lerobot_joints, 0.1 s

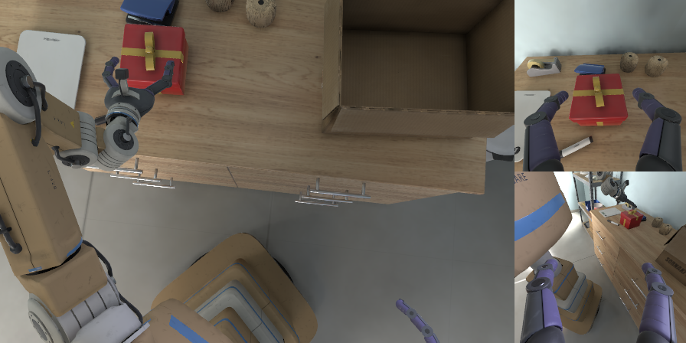R joints 82 45 -70 107 -55 41 152, 321 -68 1150, -31 83 -46, 94 33 -4, 126, tips 0 -74 146, 0 74 147. L joints -37 124 -43 131 34 -67 -136, 305 627 1011, 57 64 -52, 74 -67 -1, 100, tips 0 58 146, 0 -58 147. Torso joints 566. Camera 285 210 1877, 8 10 -99, 78 -62 0
{"right_j1.pos": 81.7, "right_j2.pos": 44.6, "right_j3.pos": -70.1, "right_j4.pos": 106.5, "right_j5.pos": -54.7, "right_j6.pos": 40.8, "right_j7.pos": 152.5, "right_grip.pos": 100, "right_thumb_x.pos": 0.0, "right_thumb_y.pos": -74.4, "right_thumb_z.pos": 146.1, "right_index_x.pos": 0.0, "right_index_y.pos": 73.6, "right_index_z.pos": 146.7, "left_j1.pos": -36.6, "left_j2.pos": 124.1, "left_j3.pos": -42.6, "left_j4.pos": 130.6, "left_j5.pos": 34.1, "left_j6.pos": -67.4, "left_j7.pos": -135.8, "left_grip.pos": 79, "left_thumb_x.pos": 0.0, "left_thumb_y.pos": 58.4, "left_thumb_z.pos": 146.2, "left_index_x.pos": 0.0, "left_index_y.pos": -57.8, "left_index_z.pos": 146.7, "t1.pos": 566.3}

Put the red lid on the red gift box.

{"right_j1.pos": 81.6, "right_j2.pos": 44.6, "right_j3.pos": -70.2, "right_j4.pos": 106.6, "right_j5.pos": -54.6, "right_j6.pos": 40.7, "right_j7.pos": 152.4, "right_grip.pos": 100, "right_thumb_x.pos": 0.0, "right_thumb_y.pos": -74.4, "right_thumb_z.pos": 146.1, "right_index_x.pos": 0.0, "right_index_y.pos": 73.6, "right_index_z.pos": 146.8, "left_j1.pos": -46.0, "left_j2.pos": 122.3, "left_j3.pos": -43.4, "left_j4.pos": 133.7, "left_j5.pos": 68.4, "left_j6.pos": -70.0, "left_j7.pos": -163.7, "left_grip.pos": 79, "left_thumb_x.pos": 0.0, "left_thumb_y.pos": 58.6, "left_thumb_z.pos": 146.1, "left_index_x.pos": 0.0, "left_index_y.pos": -57.8, "left_index_z.pos": 147.1, "t1.pos": 567.2}
